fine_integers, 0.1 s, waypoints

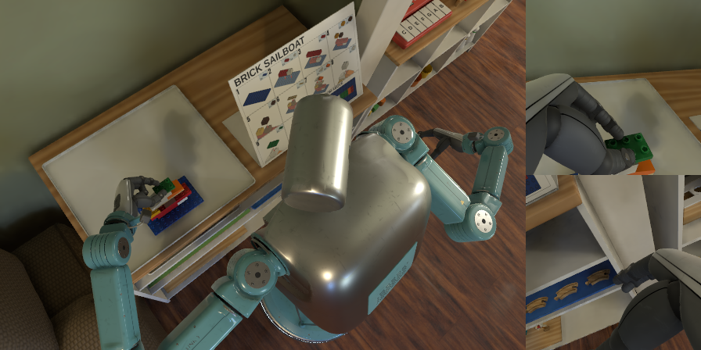R 77 -421 738, 26 79 -55, 76 -52 -40, 96, tips 15 -12 123, 21 106 124, 4 106 125. L 456 265 934, -9 -72 -69, -100 7 5, 7, tips 15 -29 124, 16 -59 125, 6 -44 65. Base. Camera 99 328 1823, 22 -29 -93, -69 -72 6
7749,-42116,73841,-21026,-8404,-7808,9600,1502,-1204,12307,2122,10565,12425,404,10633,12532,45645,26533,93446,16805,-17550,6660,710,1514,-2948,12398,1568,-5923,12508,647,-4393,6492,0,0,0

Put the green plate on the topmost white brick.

7771,-42090,73910,-21038,-8401,-7792,9600,1500,-1198,12309,2123,10560,12426,402,10630,12534,45675,26395,93206,16804,-17549,6667,0,1524,-3341,12304,1602,-5509,12379,643,-4401,6518,-30,1,-10
